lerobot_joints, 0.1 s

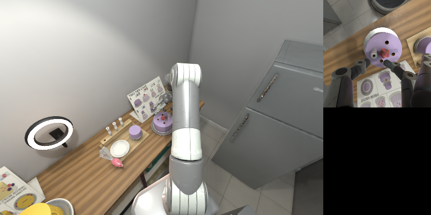R joints 33 47 6 82 -18 60 -123, 625 -299 216, 1 5 -100, 18 98 5, 35, tips 0 -30 176, 30 120 161, 0 28 178, -30 120 161. Torso joints 930. Base. Camera 11 115 962, 62 -35 -70, -50 -87 0
{"j1.pos": 32.7, "j2.pos": 47.5, "j3.pos": 5.7, "j4.pos": 81.6, "j5.pos": -18.2, "j6.pos": 60.5, "j7.pos": -123.4, "grip.pos": 23, "thumb_x.pos": 0.0, "thumb_y.pos": -30.4, "thumb_z.pos": 175.8, "index_x.pos": 30.3, "index_y.pos": 119.7, "index_z.pos": 161.3, "middle_x.pos": 0.0, "middle_y.pos": 28.1, "middle_z.pos": 177.6, "ring_x.pos": -30.3, "ring_y.pos": 119.7, "ring_z.pos": 161.3, "t1.pos": 929.5, "forward.pos": 0.0, "left.pos": 0.0, "turn_left.pos": 0.0}

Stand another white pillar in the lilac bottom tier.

{"j1.pos": 29.2, "j2.pos": 45.3, "j3.pos": 5.9, "j4.pos": 83.8, "j5.pos": -18.2, "j6.pos": 60.5, "j7.pos": -119.5, "grip.pos": 24, "thumb_x.pos": 0.0, "thumb_y.pos": -30.3, "thumb_z.pos": 175.7, "index_x.pos": 30.3, "index_y.pos": 123.4, "index_z.pos": 157.5, "middle_x.pos": 0.0, "middle_y.pos": 28.1, "middle_z.pos": 177.6, "ring_x.pos": -30.3, "ring_y.pos": 123.4, "ring_z.pos": 157.5, "t1.pos": 929.4, "forward.pos": 0.0, "left.pos": 0.0, "turn_left.pos": 0.0}
